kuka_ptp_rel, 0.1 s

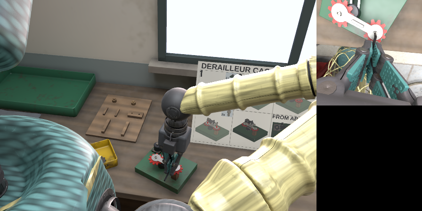R joints 117 51 48 135 -90 -61 -88, 504 -182 120, -3 5 -100, -25 -97 -4, 3. Torso joints 662. Camera -182 -251 897, 77 12 -62, 15 -99 -1

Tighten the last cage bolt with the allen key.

PTP_REL {A1 0.09, A2 -0.47, A3 -0.07, A4 -0.04, A5 -0.20, A6 0.18, A7 4.31}
GRIP(0.0)
